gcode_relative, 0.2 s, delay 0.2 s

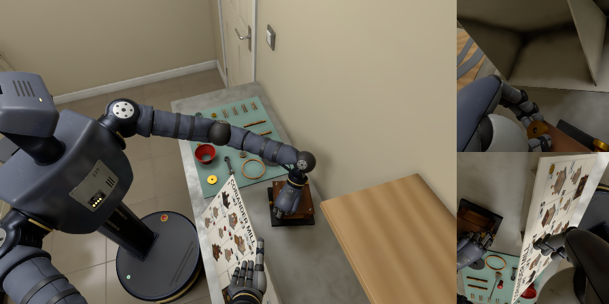R 623 8 375, -24 94 -24, 1 -25 -97, 96, tips 15 -12 123, 21 106 124, 4 106 125, -13 107 122, -28 104 102. L 626 253 112, 0 0 -100, 13 99 0, 15, tips 21 -31 124, 22 -61 126, 6 -60 125, -10 -43 56, -22 -42 51. Base. Camera 660 -136 1019, -29 50 -82, 91 41 -7

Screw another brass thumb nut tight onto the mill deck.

T2 G91 G1 X0.0 Y0.1 Z-0.9 A0.0 B0.1 C-0.3 S0.4
